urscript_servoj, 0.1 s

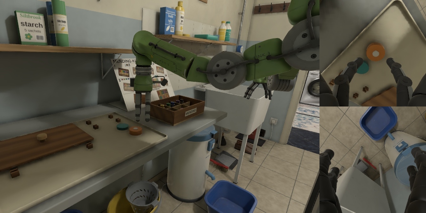R joints 62 23 -5 99 112 158 3, 291 -584 62, 0 0 -100, 68 73 0, 126, tips 18 -74 147, 18 74 147, -18 74 147, -18 -74 147. L joints 6 -14 69 53 129 137 77, 496 240 88, -1 -1 -100, -71 71 0, 126, tips 18 104 128, 18 -103 129, -18 -26 154, -18 36 155. Torso joints 810. Base. Camera 7 698 331, 63 -71 -31, -74 -67 5
servoj([1.0736, 0.3943, -0.0859, 1.7212, 1.9472, 2.7549, 0.0548]) # right
rq_move(0) # right
set_thumb([0.018, -0.074, 0.147]) # right
set_index([0.018, 0.074, 0.147]) # right
set_middle([-0.018, 0.074, 0.147]) # right
set_ring([-0.018, -0.074, 0.147]) # right
servoj([0.1099, -0.2498, 1.2015, 0.9188, 2.2456, 2.3953, 1.3410]) # left
rq_move(0) # left
set_thumb([0.018, 0.104, 0.128]) # left
set_index([0.018, -0.103, 0.129]) # left
set_middle([-0.018, -0.026, 0.154]) # left
set_ring([-0.018, 0.036, 0.155]) # left
set_torso([0.810])
set_base([0.000, 0.000, 0.0000])

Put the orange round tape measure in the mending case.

servoj([1.0741, 0.3948, -0.0865, 1.7206, 1.9486, 2.7531, 0.0560]) # right
servoj([0.1427, -0.2358, 1.1500, 0.9288, 2.2768, 2.3381, 1.3465]) # left
set_middle([-0.018, -0.027, 0.154]) # left
set_base([0.000, 0.000, -0.0003])
